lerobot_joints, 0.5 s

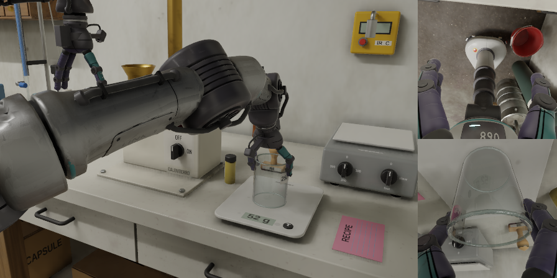R joints 105 26 46 43 -60 -56 -73, 524 -276 910, 37 -6 -93, 13 99 -1, 60, tips 0 -34 96, 8 37 97, -8 37 97. L joints 129 9 77 76 128 95 -26, 326 9 1072, 0 0 -100, 0 -100 0, 83, tips 0 50 96, 8 -49 97, -8 -49 97. Torso joints 283. Camera -114 -459 1169, 85 43 -29, 46 -89 1
{"right_j1.pos": 104.9, "right_j2.pos": 25.8, "right_j3.pos": 46.0, "right_j4.pos": 42.7, "right_j5.pos": -59.7, "right_j6.pos": -55.7, "right_j7.pos": -72.6, "right_grip.pos": 72, "right_thumb_x.pos": 0.0, "right_thumb_y.pos": -34.5, "right_thumb_z.pos": 96.2, "right_index_x.pos": 7.6, "right_index_y.pos": 37.2, "right_index_z.pos": 97.0, "right_middle_x.pos": -7.6, "right_middle_y.pos": 37.0, "right_middle_z.pos": 96.9, "left_j1.pos": 128.8, "left_j2.pos": 8.9, "left_j3.pos": 77.2, "left_j4.pos": 75.7, "left_j5.pos": 128.4, "left_j6.pos": 94.5, "left_j7.pos": -26.2, "left_grip.pos": 100, "left_thumb_x.pos": 0.0, "left_thumb_y.pos": 50.0, "left_thumb_z.pos": 96.0, "left_index_x.pos": 7.6, "left_index_y.pos": -49.3, "left_index_z.pos": 96.7, "left_middle_x.pos": -7.6, "left_middle_y.pos": -49.3, "left_middle_z.pos": 96.7, "t1.pos": 282.8}

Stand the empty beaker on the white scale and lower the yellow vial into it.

{"right_j1.pos": 105.0, "right_j2.pos": 25.8, "right_j3.pos": 46.0, "right_j4.pos": 42.7, "right_j5.pos": -59.7, "right_j6.pos": -55.8, "right_j7.pos": -72.6, "right_grip.pos": 79, "right_thumb_x.pos": 0.0, "right_thumb_y.pos": -37.9, "right_thumb_z.pos": 96.1, "right_index_x.pos": 7.6, "right_index_y.pos": 39.9, "right_index_z.pos": 97.2, "right_middle_x.pos": -7.6, "right_middle_y.pos": 39.8, "right_middle_z.pos": 97.0, "left_j1.pos": 128.8, "left_j2.pos": 8.9, "left_j3.pos": 77.2, "left_j4.pos": 75.6, "left_j5.pos": 128.4, "left_j6.pos": 94.5, "left_j7.pos": -26.2, "left_grip.pos": 100, "left_thumb_x.pos": 0.0, "left_thumb_y.pos": 50.0, "left_thumb_z.pos": 96.0, "left_index_x.pos": 7.6, "left_index_y.pos": -49.3, "left_index_z.pos": 96.7, "left_middle_x.pos": -7.6, "left_middle_y.pos": -49.3, "left_middle_z.pos": 96.7, "t1.pos": 282.8}
